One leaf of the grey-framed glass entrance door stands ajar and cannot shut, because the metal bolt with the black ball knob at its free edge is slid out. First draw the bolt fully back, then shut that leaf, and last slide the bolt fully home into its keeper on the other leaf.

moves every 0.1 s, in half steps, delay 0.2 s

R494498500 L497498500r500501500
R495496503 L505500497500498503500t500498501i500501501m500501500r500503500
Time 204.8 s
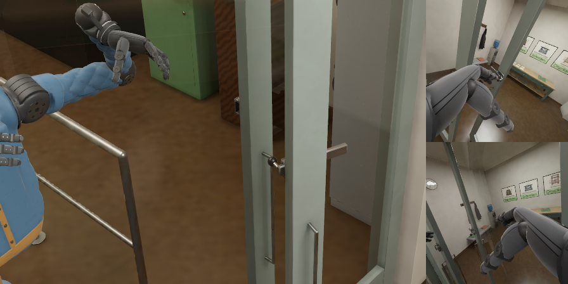C535 R378700546566551554574466442096t517487622i529606624m506607625r482607621e258680500 L440708626516552416401505485096t517513622i529394624m506393625r482393621e413749707

R496496507 L519506493500496506500t500491503i500505502m500503501r501506500
R495494515 L543514487502492513500t500495501m500505500
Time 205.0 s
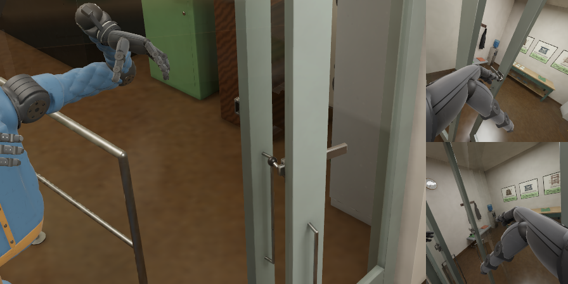C535 R377700546566551554574466442096t517487622i529606624m506607625r482607621e258680500 L442708626516553416401503484096t517512622i529395624m506394625r482395621e413749707

R493492523 L566522478502490520500t500497501i500504501m500501500r500504500
R492490528500498500500 L580528474502486523500t500492502i499508501m500503500r500503500
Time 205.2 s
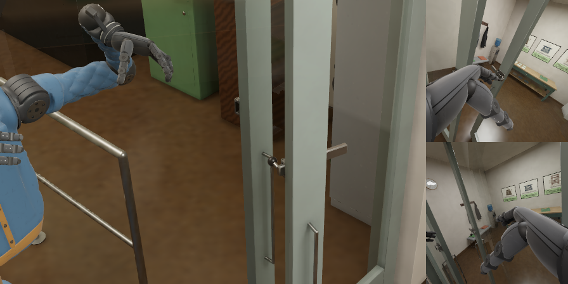C535 R377699548566551554574466442096t517487622i529606624m506607625r482607621e259680500 L448710624515554417402498481092t517506624i529398625m506397625r483399621e413747707

R494490529e511500499 L587532472500484524500t500498500i500501500m500502500
R492490528e514502496 L590534472499484523500t500497499i500502499m500504499r500504500
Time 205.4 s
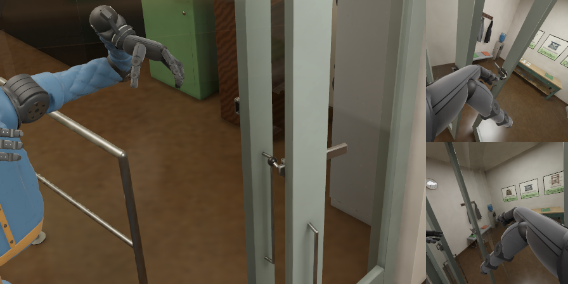C535 R377698551566551555574466442096t517487622i529606623m506607625r482607621e259678501 L457714621514556419404489476086t517503625i528404626m506397625r483401621e415744706

R492492528e510494503 L590536472499484523500t500500499i500501499m500504500r500504500
R491490529500498500500 L589538473500484521500t500498499i500503499m500505500r500505500
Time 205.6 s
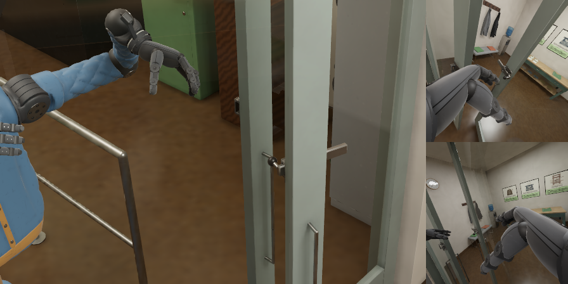C535 R377698554566551555574466442096t517487622i529606623m506607625r482607621e261679501 L468719618513557419407480470084t517502624i528403625m506400624r483403621e416739705

R492490530 L589540473497484521500t500497500i500504500m500505500r500504500
R491488529 L589540473497484521500t500495500i500505500m500505500r500505500
